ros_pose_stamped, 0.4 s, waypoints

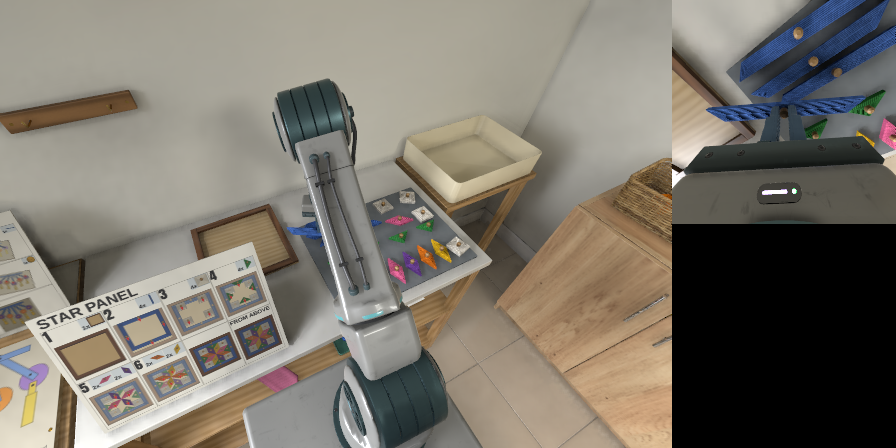R 574 -112 76, 1 0 -100, -46 -89 0, 11. Base. Camera -6 117 798, 60 -28 -75, -43 -90 0
pose: {position: {x: 0.5741, y: -0.1116, z: 0.0762}, orientation: {x: -0.971, y: 0.238, z: -0.004, w: 0.001}}
gripper: {position: 0.0115}
base: {forward: 0.0000, left: 0.0000, turn_left: 0.000}

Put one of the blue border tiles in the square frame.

pose: {position: {x: 0.6145, y: -0.0520, z: 0.0765}, orientation: {x: -0.892, y: 0.452, z: -0.003, w: 0.003}}
gripper: {position: 0.0002}
